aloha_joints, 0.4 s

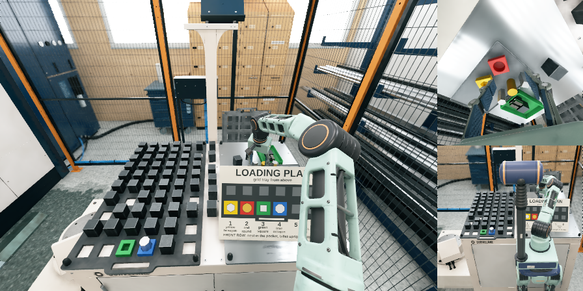R joints 27 57 41 65 -49 58 51, 724 -115 131, 24 -14 -96, 55 84 2, 72. Torso joints 449. Base. Camera 9 130 707, 84 -4 -54, -5 -100 0
[0.479, 1.003, 0.714, 1.137, -0.851, 1.008, 0.892, 0.52, 0.449, 0.000, 0.000, 0.000]

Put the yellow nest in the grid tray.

[0.557, 1.110, 0.714, 0.956, -0.838, 1.059, 0.733, 0.52, 0.450, 0.000, 0.000, 0.000]
